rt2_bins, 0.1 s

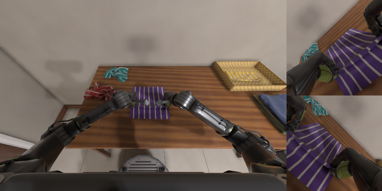R 452 -143 804, 1 0 -100, 99 13 1, 0, tips 14 36 124, 21 51 125, 4 49 125, -12 47 121, -28 49 109. L 454 59 807, 2 -1 -100, -99 13 -2, 0, tips 16 -37 125, 22 -50 125, 4 -55 125, -13 -47 122, -28 -49 109. Base. Head 0 52. Camera 98 -1 1353, 62 0 -79, 0 -100 0

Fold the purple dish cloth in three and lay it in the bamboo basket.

0 130 128 140 126 127 129 255 128 128 128 128 128 128 128 128 128 128 128 128 128 128 128 131 128 141 128 126 128 255 128 128 128 128 128 128 128 128 128 128 128 128 128 128 128 128 128 128 128 128
